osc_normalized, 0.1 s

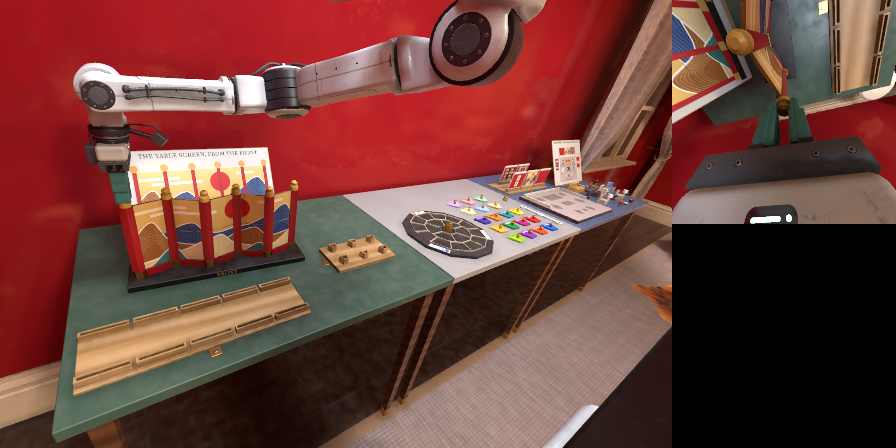R 743 497 240, 0 1 -100, -100 7 0, 18. Base. Camera -22 456 570, 72 -51 -47, -52 -85 13

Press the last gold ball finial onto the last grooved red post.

[-0.001, -0.002, -0.003, 0.000, 0.000, 0.000, 1.00, 0.000, 0.000, 0.000]
